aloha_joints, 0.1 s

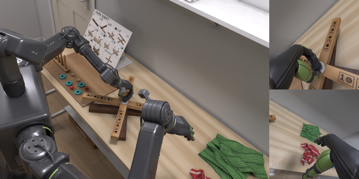R joints 87 65 -50 112 -103 98 -140, 458 -316 366, 0 0 -100, 100 0 0, 96, tips 15 -12 123, 21 106 124, 4 106 125, -13 107 122, -28 104 102. L joints 93 38 -108 110 49 -73 93, 515 142 118, -1 1 -100, -98 -18 0, 28, tips 15 -24 124, 24 -67 125, 6 -66 125, -9 -40 58, -21 -41 53. Torso joints 427. Base. Camera 74 -659 1023, 39 63 -67, 89 -45 9
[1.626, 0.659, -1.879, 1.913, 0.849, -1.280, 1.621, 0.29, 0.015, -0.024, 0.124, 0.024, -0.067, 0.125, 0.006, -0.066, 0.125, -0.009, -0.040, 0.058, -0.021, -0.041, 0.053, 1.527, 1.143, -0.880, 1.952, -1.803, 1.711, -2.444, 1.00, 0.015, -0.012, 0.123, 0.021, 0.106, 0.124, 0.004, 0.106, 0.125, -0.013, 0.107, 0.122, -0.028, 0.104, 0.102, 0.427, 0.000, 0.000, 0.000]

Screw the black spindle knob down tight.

[1.668, 0.773, -1.944, 1.911, 0.907, -0.915, 1.172, 0.13, 0.014, -0.030, 0.123, 0.024, -0.065, 0.124, 0.006, -0.065, 0.125, -0.010, -0.041, 0.057, -0.021, -0.041, 0.052, 1.524, 1.145, -0.883, 1.953, -1.805, 1.707, -2.445, 1.00, 0.015, -0.012, 0.123, 0.021, 0.106, 0.124, 0.004, 0.106, 0.125, -0.013, 0.107, 0.122, -0.028, 0.104, 0.102, 0.428, 0.000, 0.000, 0.000]
